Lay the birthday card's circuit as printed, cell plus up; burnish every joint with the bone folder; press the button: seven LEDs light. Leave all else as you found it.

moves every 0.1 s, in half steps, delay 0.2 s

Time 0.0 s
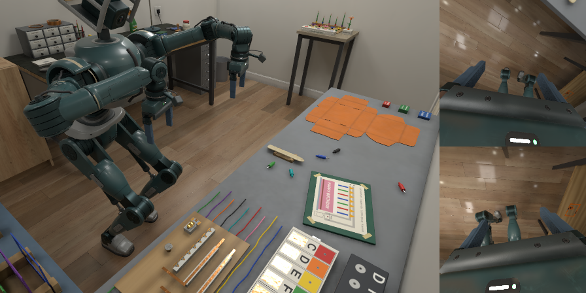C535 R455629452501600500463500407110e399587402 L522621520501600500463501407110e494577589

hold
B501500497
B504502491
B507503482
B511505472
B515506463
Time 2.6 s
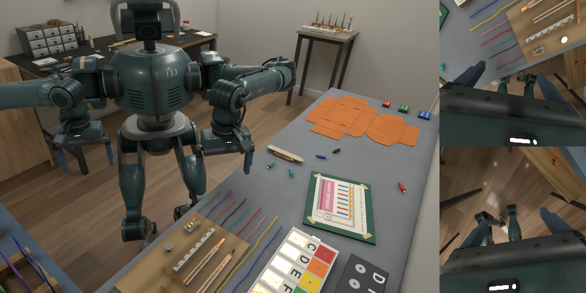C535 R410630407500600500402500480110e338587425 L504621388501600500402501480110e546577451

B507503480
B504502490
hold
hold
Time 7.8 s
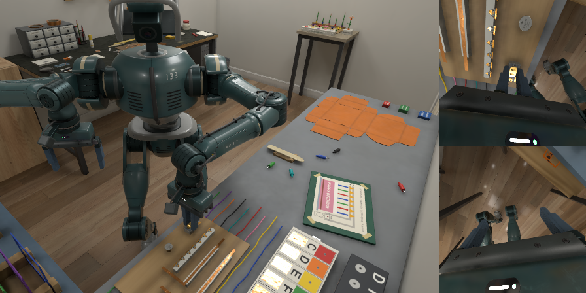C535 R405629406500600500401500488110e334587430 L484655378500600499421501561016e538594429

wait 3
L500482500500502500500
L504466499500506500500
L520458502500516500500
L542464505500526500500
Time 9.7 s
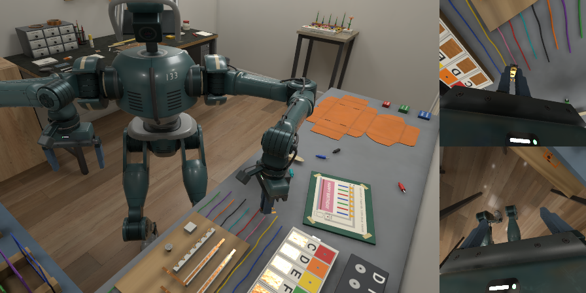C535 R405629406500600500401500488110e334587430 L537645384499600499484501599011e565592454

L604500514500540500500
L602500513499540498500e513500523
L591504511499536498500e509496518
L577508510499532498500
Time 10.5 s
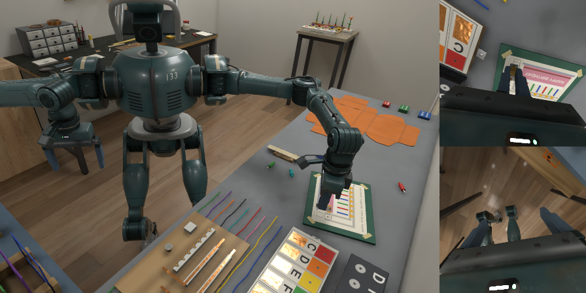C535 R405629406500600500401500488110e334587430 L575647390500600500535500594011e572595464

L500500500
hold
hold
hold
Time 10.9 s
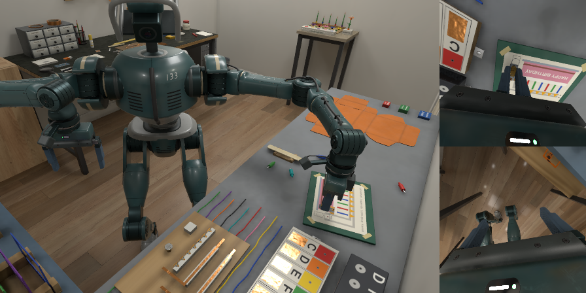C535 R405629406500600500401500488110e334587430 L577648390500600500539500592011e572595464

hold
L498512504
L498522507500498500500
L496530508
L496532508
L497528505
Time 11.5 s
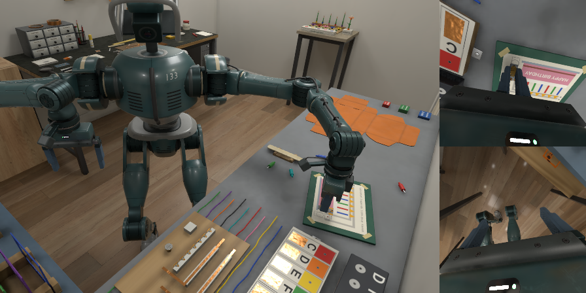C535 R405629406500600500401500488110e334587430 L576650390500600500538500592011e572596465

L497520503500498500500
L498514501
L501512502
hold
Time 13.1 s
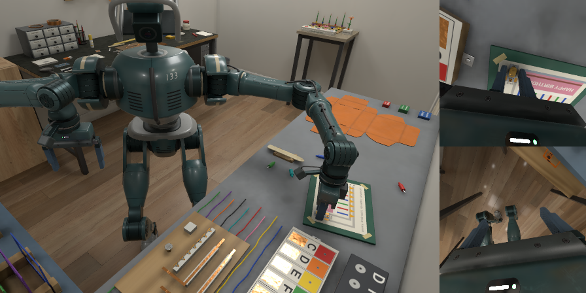C535 R405629406500600500401500488110e334587430 L576657392500600500537500593026e573599466

L467448491500476500500
L438458483500468500500
L413474475500464500500e484482467
L399490470503464500500e477486459
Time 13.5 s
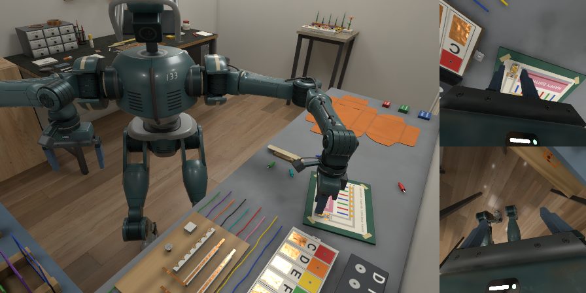C535 R405629406500600500401500488110e334587430 L571648390500600499525500597034e573596466

L397496470501464502500e475492456
L392502471500464500500e472496456
L392500471500464500500e467492452
L393500468500466500500
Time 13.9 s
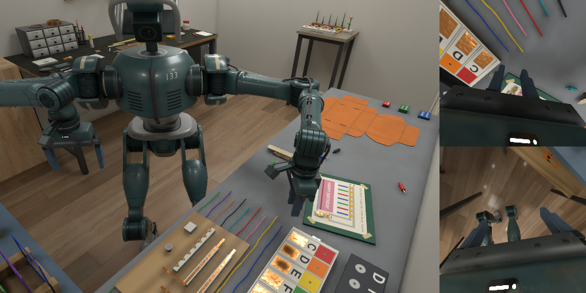C535 R405630406500600500401500488110e334587430 L550645384500600500499500600034e568593458

L395500469500466500500
L397502470500466500500
L394500470498464501500e447492447
L394500470498464501500e443494448
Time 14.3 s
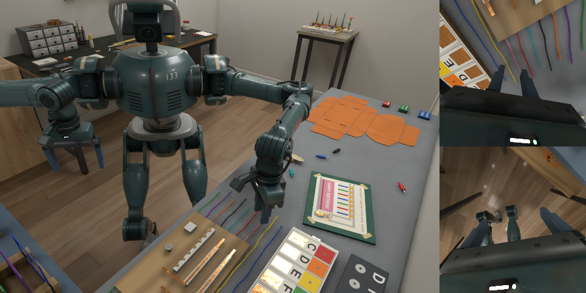C535 R405629406500600500401500488110e334587430 L527645378501600500474500597034e560592447

L397500470500466500500e436496449
L395500471501466502500e429496449
L395500471500466500500e425498455
L394500470498464501500e419496457
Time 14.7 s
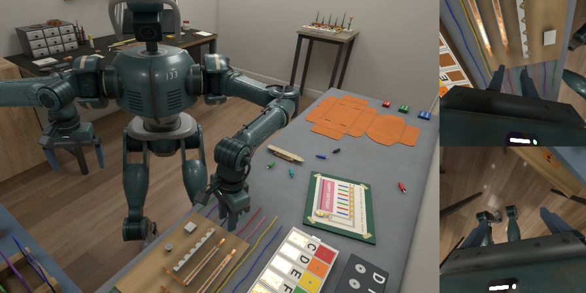C535 R405630406500600500401500488110e334586430 L505646372500600500451500587034e548591436

L395502471498466501500
L408504474500468500500
L420508477500472500500
L446510484500478500500
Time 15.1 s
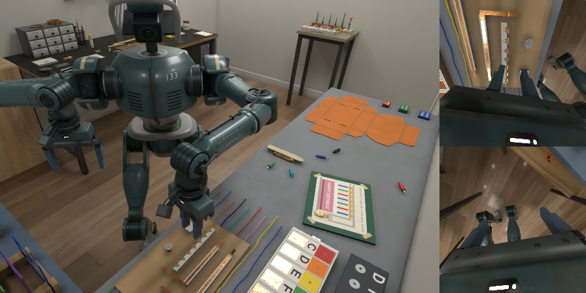C535 R405629406500600500401500488110e334587430 L483646365500600499430500572034e530591426

L467512491498486501500
hold
L497502500500498500500
L500500500
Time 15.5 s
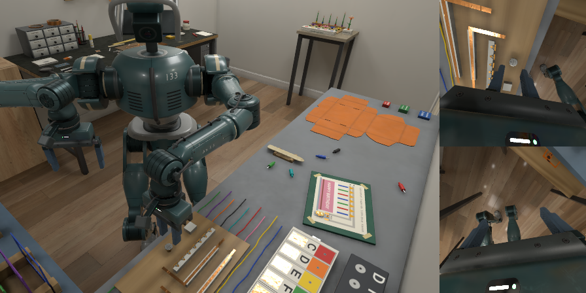C535 R405629406500600500401500488110e334587430 L472648363500600499421500561034e518593422

hold
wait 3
L502510499
L503522497
L503528497499500498500
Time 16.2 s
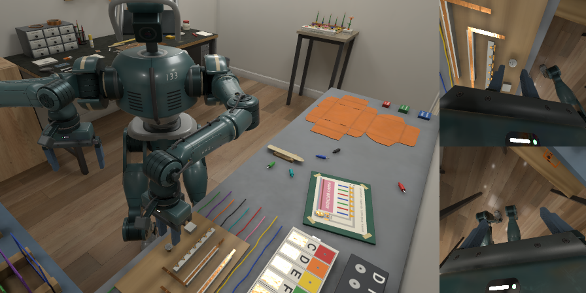C535 R405630406500600500401500488110e334587430 L472648363500600500421500561034e517593422

L502524499
L500520500
L500518500
hold
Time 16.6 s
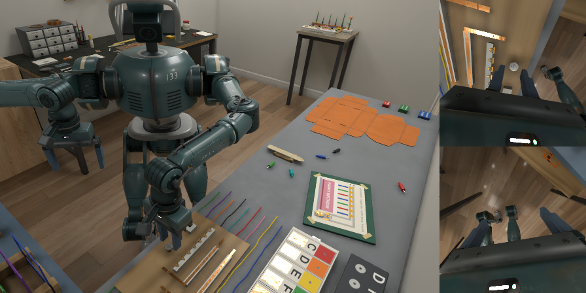C535 R405630406500600500401500488110e334587430 L473653362501600499421501561034e518595422

hold
hold
L500500500500500500496
hold
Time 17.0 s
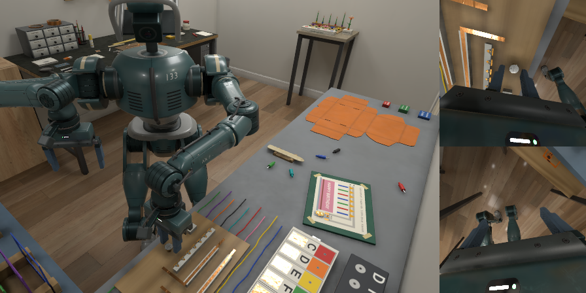C535 R405629406500600500401500488110e334587430 L473655362501600499421501561034e518597422

L500500500500500500496
hold
L500500500500500500496
hold
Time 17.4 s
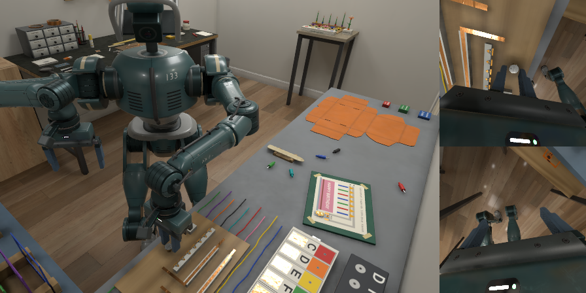C535 R405629406500600500401500488110e334587430 L473655362501600499421501561026e518597422

L500500500500500500496
hold
L500500500500500500496
hold
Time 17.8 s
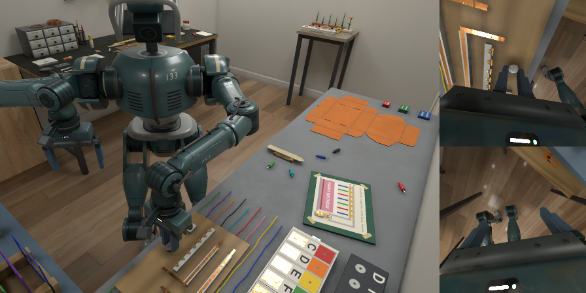C535 R405629406500600500401500488110e334587430 L473655362501600499421501561019e518597422

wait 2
L500486500
L503470500e503476503
L521458507498498501500e523470507
L542458515500496500500
L568468525501494502500
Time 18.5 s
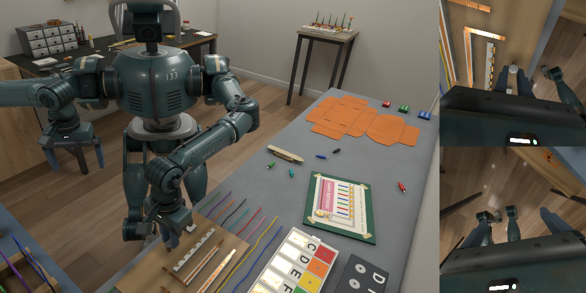C535 R405629406500600500401500488110e334587430 L473651362501600499421501561019e518594422

L589482531501492502500
L599494534501492502500
L599498534502494499500e581492543
L597500535502494499500
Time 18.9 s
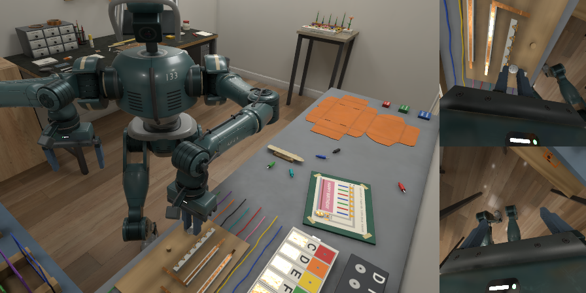C535 R405630406500600500401500488110e334587430 L489645368500600499418501557019e532591427

L597500535502494499500
L600500535502494499500
L599500534500494500500
L599500534500492500500e558500556
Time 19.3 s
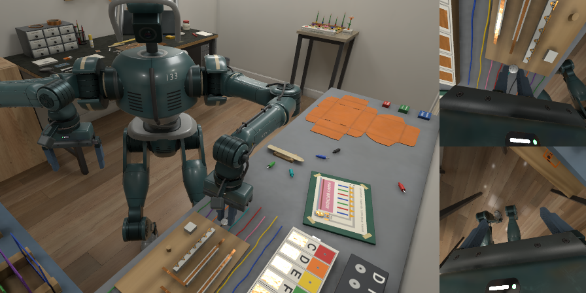C535 R405629406500600500401500488110e334587430 L510645375500600499415501553019e549590437

L600502535502492499500e552502556
L597500535502494499500e546500558
L599500534500494500500
L599500534500494500500
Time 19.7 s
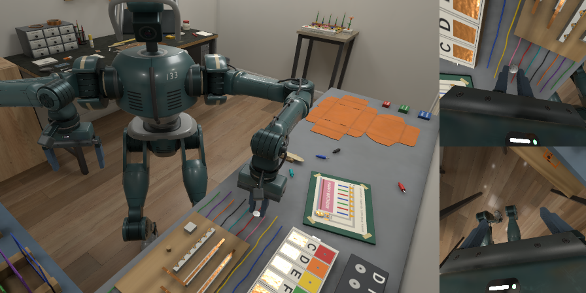C535 R405629406500600500401500488110e334587430 L531645382500600499413501548019e561591449

L599500534500494500500
L599500534502494499500
L599500534502492499500
L597504535500492500500e521500545
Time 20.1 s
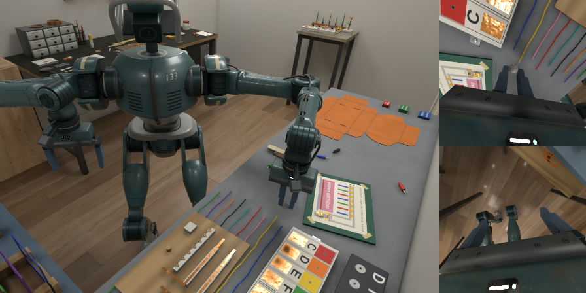C535 R405629406500600500401500488110e334587430 L551645389500600499411500545019e570593461

L596510533500494500500
L582520529500494500500
L563532521502494499500
L538534513
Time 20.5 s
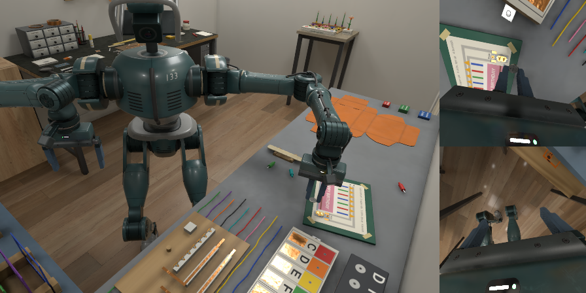C535 R405629406500600500401500488110e334587430 L572647397500600500408500540019e575594471

L518530506500496500500
L504518502
L500506500
hold
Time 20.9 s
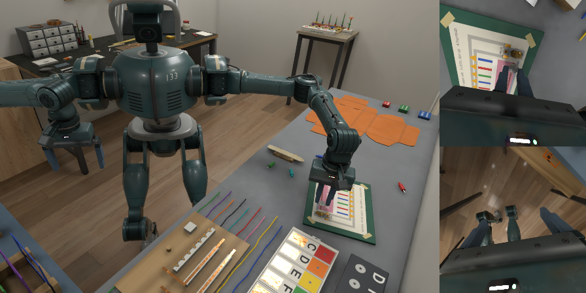C535 R405629406500600500401500488110e334587430 L579653399500600500407500537019e576596474

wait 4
L499508498
L499516498
L497518497499500498500
L498516494
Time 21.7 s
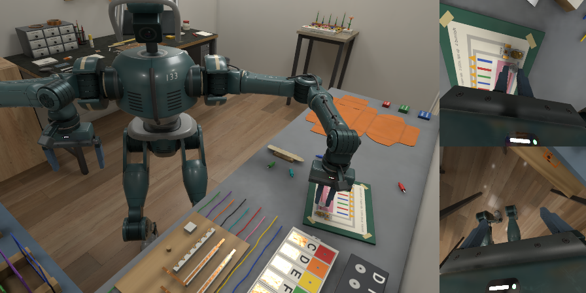C535 R405629406500600500401500488110e334587430 L579654399500600500407500537019e576597474

L497510493
L495504491
L495500491
L497500490
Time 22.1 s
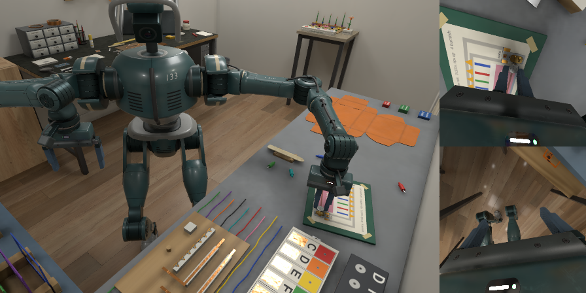C535 R405629406500600500401500488110e334587430 L578657398500600499407501537019e576598473

hold
L499498498500500500510
L500498500500500500506
hold
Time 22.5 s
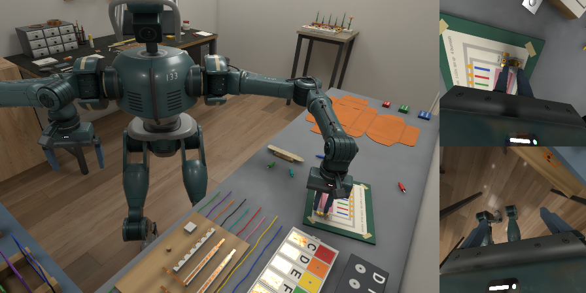C535 R405629406500600500401500488110e334587430 L578658396500600500407501537019e575598471

hold
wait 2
L502500506
L506500513
L507498518
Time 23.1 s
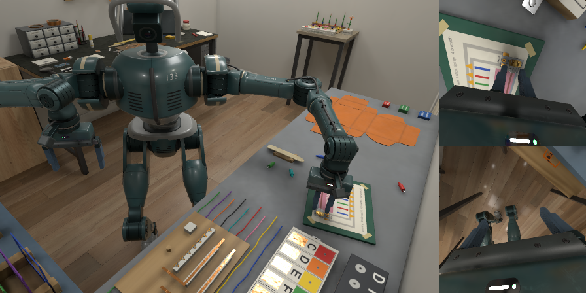C535 R405629406500600500401500488110e334587430 L578657396500600500407501537025e575597471

L505498516
hold
hold
L500500500
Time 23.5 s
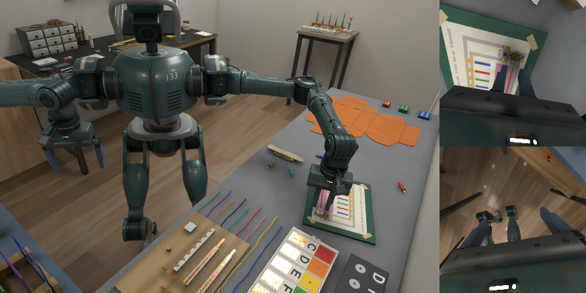C535 R405629406500600500401500488110e334587430 L579657399500600500407501537025e576598474

L500500500500500500482
hold
hold
hold
hold
